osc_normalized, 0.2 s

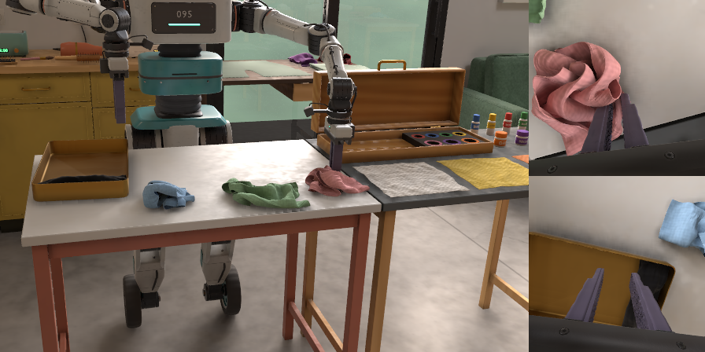R 450 -226 181, 1 0 -100, 100 1 1, 40. L 591 359 14, 0 0 -100, -99 14 0, 14. Base. Camera 2111 -300 618, -90 27 -35, 27 96 3

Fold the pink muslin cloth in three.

[0.000, 0.000, 0.000, 0.000, 0.000, 0.000, 0.38, 0.000, 0.000, 0.000, 0.002, -0.003, -0.002, 0.88, 0.000, 0.000, 0.000]
